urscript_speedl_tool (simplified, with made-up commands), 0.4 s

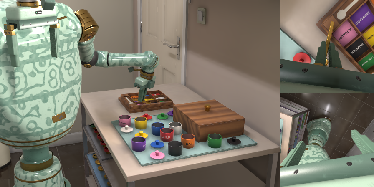R -254 190 854, 0 100 0, -57 0 -82, 110. L 1 593 1688, -19 97 14, 60 1 80, 8. Base. Camera 670, 0 32 95, 100 1 0

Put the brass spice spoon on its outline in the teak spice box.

right: speedl(in_tool([0.000, 0.000, 0.000, 0.00, 0.00, 0.00]), a=5)
right: rq_move(0)
left: speedl(in_tool([0.179, 0.074, 0.034, -0.18, 0.00, 0.65]), a=5)
left: rq_move(254)
set_base([0.000, 0.000, 0.000])
